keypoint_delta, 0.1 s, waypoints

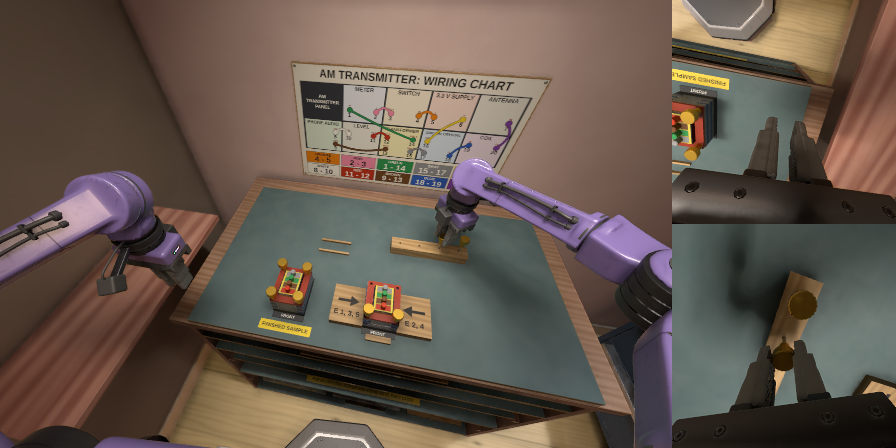R 297 566 462, 1 100 2, 33 1 -94, 23. L -310 460 270, 0 100 0, -98 0 19, 17. Base. Head 5 48. Camera 662, 0 74 67, 100 0 0

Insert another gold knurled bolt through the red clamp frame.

R499482501507501475492500518 L502500500498500500498500500 B500500500 E499500
